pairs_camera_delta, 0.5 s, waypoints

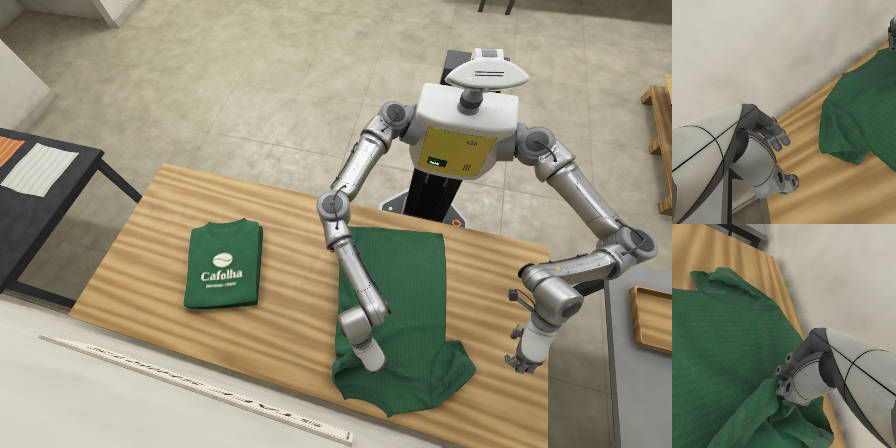R 116 419 1068, -3 36 93, 54 79 -28, 0, tips 17 41 135, 26 55 136, 3 52 134, -11 50 131. L 495 346 935, 8 38 92, 26 -90 34, 45, tips 14 -20 134, 25 -81 135, 6 -82 135, -12 -82 131. Base. Camera 1220, -6 -45 -89

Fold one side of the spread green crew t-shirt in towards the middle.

R: position x=+7 y=+11 z=+19 rotation rx=+1.8 ry=-1.4 rz=-1.1 thumb thumb_x=+6 thumb_y=+44 thumb_z=-25 index index_x=-8 index_y=-26 index_z=-13 middle middle_x=+3 middle_y=-11 middle_z=-6 ring ring_x=+0 ring_y=+3 ring_z=+1 | L: position x=+0 y=+0 z=+0 grip=-1 thumb thumb_x=+0 thumb_y=+0 thumb_z=+0 middle middle_x=+0 middle_y=-1 middle_z=-1
